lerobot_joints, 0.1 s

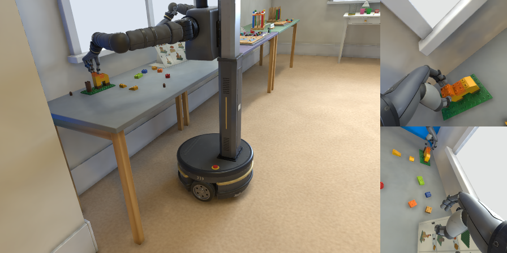R joints 96 71 -82 121 95 -64 6, 466 -222 972, 0 0 -100, 70 71 0, 46, tips 15 16 124, 23 77 126, 6 77 125, -10 40 66, -21 40 59. L joints 85 61 -88 94 68 -55 32, 623 326 872, 2 1 -100, -99 13 -2, 32, tips 14 -22 124, 24 -68 125, 7 -69 125, -11 -43 56, -22 -42 51. Torso joints 589. Base. Camera -612 1527 1266, 41 -80 -44, -90 -43 -6
{"right_j1.pos": 96.5, "right_j2.pos": 70.7, "right_j3.pos": -82.2, "right_j4.pos": 120.5, "right_j5.pos": 95.4, "right_j6.pos": -64.3, "right_j7.pos": 6.0, "right_grip.pos": 48, "right_thumb_x.pos": 14.8, "right_thumb_y.pos": 16.0, "right_thumb_z.pos": 124.1, "right_index_x.pos": 23.4, "right_index_y.pos": 76.9, "right_index_z.pos": 125.6, "right_middle_x.pos": 6.0, "right_middle_y.pos": 77.1, "right_middle_z.pos": 125.3, "right_ring_x.pos": -9.9, "right_ring_y.pos": 40.0, "right_ring_z.pos": 66.1, "right_little_x.pos": -20.9, "right_little_y.pos": 39.6, "right_little_z.pos": 59.3, "left_j1.pos": 85.1, "left_j2.pos": 61.1, "left_j3.pos": -87.5, "left_j4.pos": 94.2, "left_j5.pos": 67.7, "left_j6.pos": -54.9, "left_j7.pos": 31.8, "left_grip.pos": 33, "left_thumb_x.pos": 14.5, "left_thumb_y.pos": -21.8, "left_thumb_z.pos": 123.8, "left_index_x.pos": 23.5, "left_index_y.pos": -68.3, "left_index_z.pos": 125.3, "left_middle_x.pos": 7.0, "left_middle_y.pos": -68.8, "left_middle_z.pos": 125.1, "left_ring_x.pos": -10.6, "left_ring_y.pos": -42.7, "left_ring_z.pos": 55.7, "left_little_x.pos": -22.3, "left_little_y.pos": -42.0, "left_little_z.pos": 50.6, "t1.pos": 588.8, "forward.pos": 0.0, "left.pos": 0.0, "turn_left.pos": 0.0}

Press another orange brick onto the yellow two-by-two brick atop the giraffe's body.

{"right_j1.pos": 96.4, "right_j2.pos": 70.7, "right_j3.pos": -82.2, "right_j4.pos": 120.5, "right_j5.pos": 95.4, "right_j6.pos": -64.2, "right_j7.pos": 5.9, "right_grip.pos": 48, "right_thumb_x.pos": 14.8, "right_thumb_y.pos": 15.7, "right_thumb_z.pos": 124.0, "right_index_x.pos": 23.4, "right_index_y.pos": 77.0, "right_index_z.pos": 125.6, "right_middle_x.pos": 6.0, "right_middle_y.pos": 77.2, "right_middle_z.pos": 125.3, "right_ring_x.pos": -10.0, "right_ring_y.pos": 40.0, "right_ring_z.pos": 66.1, "right_little_x.pos": -20.7, "right_little_y.pos": 39.6, "right_little_z.pos": 59.5, "left_j1.pos": 87.2, "left_j2.pos": 60.2, "left_j3.pos": -86.2, "left_j4.pos": 97.0, "left_j5.pos": 67.5, "left_j6.pos": -59.0, "left_j7.pos": 34.4, "left_grip.pos": 48, "left_thumb_x.pos": 14.5, "left_thumb_y.pos": -15.7, "left_thumb_z.pos": 123.8, "left_index_x.pos": 23.5, "left_index_y.pos": -76.9, "left_index_z.pos": 125.3, "left_middle_x.pos": 7.0, "left_middle_y.pos": -77.0, "left_middle_z.pos": 125.1, "left_ring_x.pos": -10.6, "left_ring_y.pos": -41.7, "left_ring_z.pos": 59.7, "left_little_x.pos": -21.8, "left_little_y.pos": -40.5, "left_little_z.pos": 54.1, "t1.pos": 589.0, "forward.pos": -0.1, "left.pos": 0.0, "turn_left.pos": 0.0}
